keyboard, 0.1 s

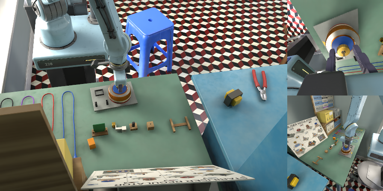R -57 797 714, 0 100 0, 16 0 -99, 42. Base. Camera 875, 4 78 63, 100 -5 0

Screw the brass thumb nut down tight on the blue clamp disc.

> a4 s3 q12
